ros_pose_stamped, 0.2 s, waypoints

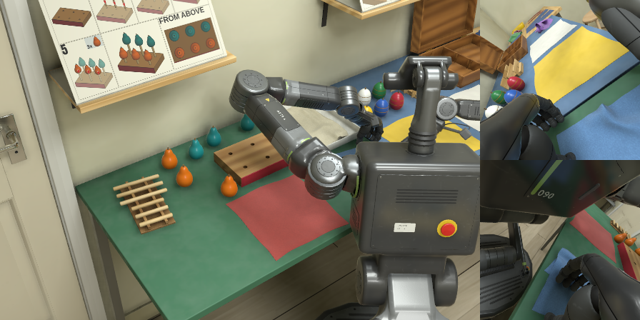R 298 -63 23, -3 3 -100, -59 81 4, 48, tips 15 15 124, 21 78 125, 4 78 125, -13 79 122, -27 81 109. L 455 36 25, 2 -2 -100, -59 81 -3, 48, tips 15 -16 124, 21 -79 125, 4 -79 125, -13 -79 122, -28 -81 109. Base. Camera -971 414 1083, 78 2 -62, 2 -100 0
right_pose: {position: {x: 0.2978, y: -0.0627, z: 0.0227}, orientation: {x: 0.311, y: -0.950, z: -0.017, w: 0.009}}
right_gripper: {position: 0.0478}
right_thumb: {thumb_x: 0.0150, thumb_y: 0.0154, thumb_z: 0.1242}
right_index: {index_x: 0.0209, index_y: 0.0779, index_z: 0.1251}
right_middle: {middle_x: 0.0040, middle_y: 0.0784, middle_z: 0.1250}
right_ring: {ring_x: -0.0127, ring_y: 0.0789, ring_z: 0.1217}
right_little: {little_x: -0.0275, little_y: 0.0807, little_z: 0.1091}
left_pose: {position: {x: 0.4547, y: 0.0360, z: 0.0249}, orientation: {x: -0.311, y: 0.950, z: -0.012, w: 0.004}}
left_gripper: {position: 0.0483}
left_thumb: {thumb_x: 0.0149, thumb_y: -0.0155, thumb_z: 0.1244}
left_index: {index_x: 0.0208, index_y: -0.0787, index_z: 0.1252}
left_middle: {middle_x: 0.0040, middle_y: -0.0789, middle_z: 0.1249}
left_ring: {ring_x: -0.0126, ring_y: -0.0792, ring_z: 0.1220}
left_little: {little_x: -0.0275, little_y: -0.0812, little_z: 0.1094}
base: {forward: 0.0000, left: 0.0000, turn_left: 0.000}

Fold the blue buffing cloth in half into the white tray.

right_pose: {position: {x: 0.2996, y: -0.0656, z: 0.0218}, orientation: {x: 0.312, y: -0.950, z: -0.015, w: 0.008}}
right_gripper: {position: 0.0480}
right_thumb: {thumb_x: 0.0151, thumb_y: 0.0150, thumb_z: 0.1243}
right_index: {index_x: 0.0209, index_y: 0.0781, index_z: 0.1251}
right_middle: {middle_x: 0.0039, middle_y: 0.0785, middle_z: 0.1250}
right_ring: {ring_x: -0.0127, ring_y: 0.0792, ring_z: 0.1217}
right_little: {little_x: -0.0277, little_y: 0.0804, little_z: 0.1091}
left_pose: {position: {x: 0.4530, y: 0.0398, z: 0.0239}, orientation: {x: -0.311, y: 0.950, z: -0.009, w: 0.003}}
left_gripper: {position: 0.0473}
left_thumb: {thumb_x: 0.0147, thumb_y: -0.0156, thumb_z: 0.1245}
left_index: {index_x: 0.0209, index_y: -0.0785, index_z: 0.1252}
left_middle: {middle_x: 0.0040, middle_y: -0.0787, middle_z: 0.1249}
left_ring: {ring_x: -0.0126, ring_y: -0.0790, ring_z: 0.1219}
left_little: {little_x: -0.0275, little_y: -0.0811, little_z: 0.1094}
base: {forward: 0.0006, left: -0.0006, turn_left: 0.000}
